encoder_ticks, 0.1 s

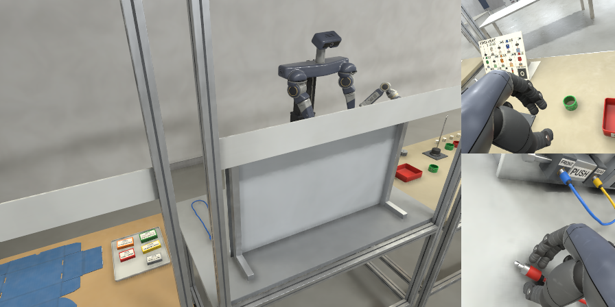R joints -26 36 3 51 -39 -70 82, 608 -79 855, 10 6 -99, 67 -74 3, 27, tips 15 26 124, 24 68 126, 6 68 125, -10 41 66, -21 39 60. L joints 43 22 8 120 20 -94 -1, 411 454 1102, 32 -8 -94, -77 -60 -21, 27, tips 15 -26 124, 23 -68 125, 6 -68 126, -10 -41 66, -22 -39 60. Torso joints 691. Base. Camera 1747 -1382 1917, -82 33 -48, 40 92 -5
1748,2455,2088,2624,1609,1247,2976,27,15,26,124,24,68,126,6,68,125,-10,41,66,-21,39,60,2542,2295,2143,3410,2278,973,2038,27,15,-26,124,23,-68,125,6,-68,126,-10,-41,66,-22,-39,60,691,0,0,2048

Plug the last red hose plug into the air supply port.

1748,2454,2088,2623,1610,1248,2976,18,15,30,124,24,62,125,6,64,125,-10,40,66,-21,39,59,2542,2296,2143,3410,2278,973,2038,27,15,-26,124,23,-68,125,6,-68,126,-10,-41,66,-22,-39,60,691,0,0,2048
